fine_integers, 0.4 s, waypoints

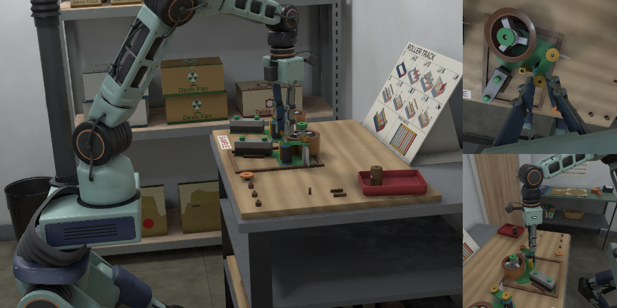R 486 144 125, 0 0 -100, 48 -88 0, 23. Base. Camera 160 -1558 614, 10 95 -31, 99 -12 -5
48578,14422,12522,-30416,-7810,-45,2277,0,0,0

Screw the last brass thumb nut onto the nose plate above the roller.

48844,14439,10944,-30397,-7794,-88,1420,-2,-6,0
